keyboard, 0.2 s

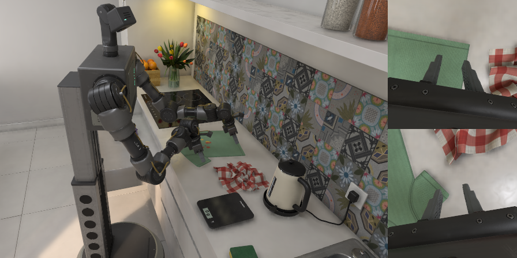R 95 882 1242, 38 92 5, 14 0 -99, 40. L 298 881 1432, 42 91 5, 11 0 -99, 40. Base. Camera 1323, 3 50 87, 100 -6 0

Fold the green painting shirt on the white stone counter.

R> a10 f15 w23 k1 j1 L> d18 f18 s4 q1
